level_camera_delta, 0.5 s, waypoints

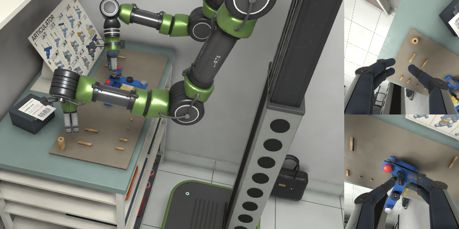R -160 929 1234, 0 100 0, -20 0 98, 26, tips 0 -22 146, 12 21 147, -12 22 147. L -257 915 908, 0 100 0, -19 0 98, 27, tips 0 23 146, 12 -21 147, -12 -21 146. Base. Camera 1947, 5 68 73, 100 -8 0

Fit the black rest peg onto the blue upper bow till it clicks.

R496523498500498501501t500500500i500500500m500500500 L501500500500500500501t500501500i500500500m500500500
